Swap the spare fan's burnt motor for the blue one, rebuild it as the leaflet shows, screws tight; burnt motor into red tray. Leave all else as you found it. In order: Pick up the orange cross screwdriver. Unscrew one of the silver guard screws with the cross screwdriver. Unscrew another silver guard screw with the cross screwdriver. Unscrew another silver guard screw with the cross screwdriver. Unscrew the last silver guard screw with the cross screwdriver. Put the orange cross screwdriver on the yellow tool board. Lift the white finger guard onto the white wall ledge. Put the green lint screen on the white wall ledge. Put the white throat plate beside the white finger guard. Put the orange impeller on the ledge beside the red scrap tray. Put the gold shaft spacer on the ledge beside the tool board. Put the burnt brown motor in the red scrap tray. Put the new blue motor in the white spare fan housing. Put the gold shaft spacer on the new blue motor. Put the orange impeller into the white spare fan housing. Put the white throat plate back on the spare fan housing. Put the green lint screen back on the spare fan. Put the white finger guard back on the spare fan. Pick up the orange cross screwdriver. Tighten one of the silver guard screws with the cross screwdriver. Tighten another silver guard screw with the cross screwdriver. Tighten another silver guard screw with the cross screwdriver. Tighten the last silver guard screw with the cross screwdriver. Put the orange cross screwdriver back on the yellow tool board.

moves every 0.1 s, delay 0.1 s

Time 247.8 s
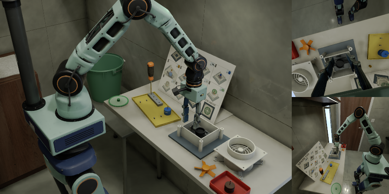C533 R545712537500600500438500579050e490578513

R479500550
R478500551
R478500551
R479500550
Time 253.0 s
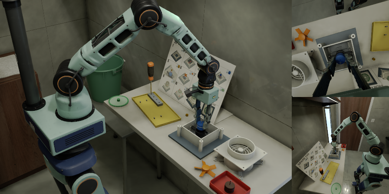C533 R559717539499600501438499578035e499587514

hold
hold
hold
hold
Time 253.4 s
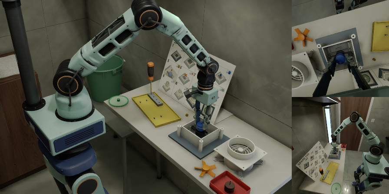C533 R558718539500600501438499578035e499587514

hold
R500502500
R500504500
R500505500
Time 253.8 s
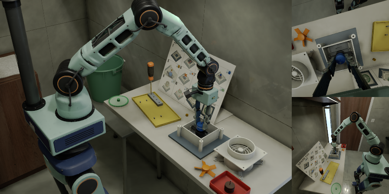C533 R558718539500600501438499578035e499587514

R500505500
hold
hold
hold
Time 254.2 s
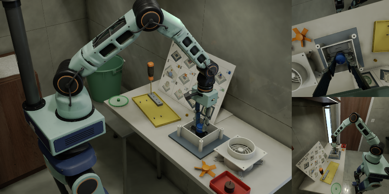C533 R558720539499600501438499579035e500589514

R500504500
R500507500
hold
hold
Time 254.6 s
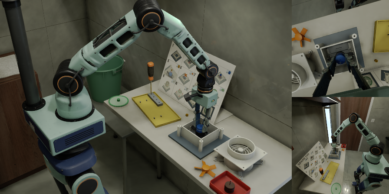C533 R558722539500600501438499579035e501589514

R500500500
hold
hold
R500500500500500500515
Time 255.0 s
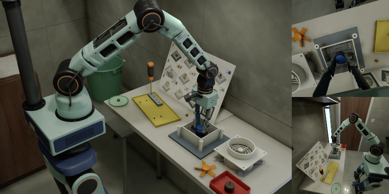C533 R558722539500600501438499579035e501590514

hold
hold
hold
hold
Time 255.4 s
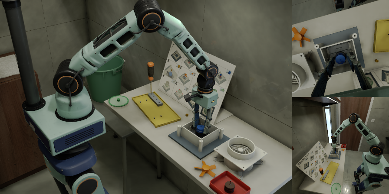C533 R558722539500600501438499579050e501590514

hold
R500498500
R500488500
R500476501
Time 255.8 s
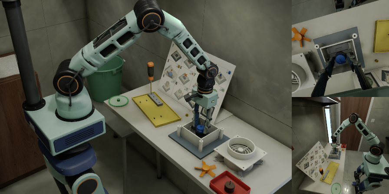C533 R558722539500600501438499579050e501589514

R499470501
R499471504
R497481514
R495493526
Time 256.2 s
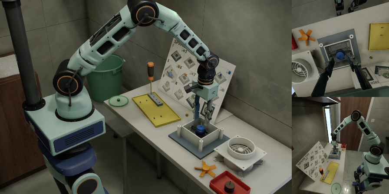C533 R558710539500600501438499579050e496583514

R492506537
R491513545
R490516549
R490516549
